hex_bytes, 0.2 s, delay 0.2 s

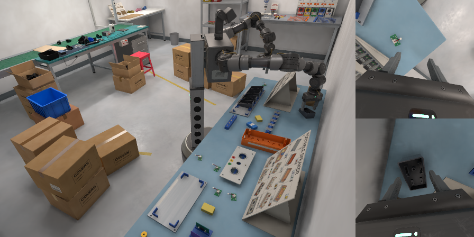R 854 879 1296, -1 100 -1, -100 -1 -6, 73. L 726 824 1851, 0 100 0, 4 0 100, 70. Base. Camera 931, -3 57 82, 100 6 0

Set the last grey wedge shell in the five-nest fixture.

8008028568008008005617FC7FE7FB8008008005D9800800800
